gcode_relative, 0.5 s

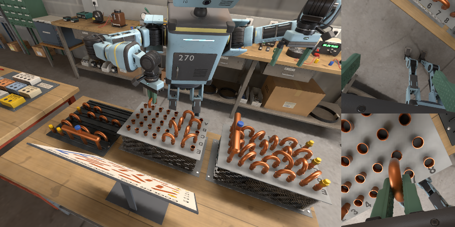R 393 -245 217, 0 1 -100, -66 -75 0, 14. L 409 332 440, 0 0 -100, 0 -100 0, 110. Base. Camera 1027 -200 705, -74 6 -67, 4 100 5

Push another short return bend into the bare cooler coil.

T1 G91 G1 X32.9 Y88.9 Z-2.1 A-0.4 B-0.1 C17.1 S0.5
